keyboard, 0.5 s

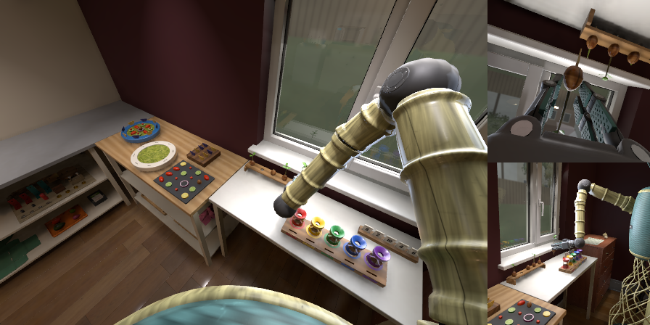R 273 652 596, 51 29 80, -84 0 54, 31. Base. Camera 1667, 0 67 75, 100 0 0

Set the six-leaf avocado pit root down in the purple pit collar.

> d80 r7 s88 x4
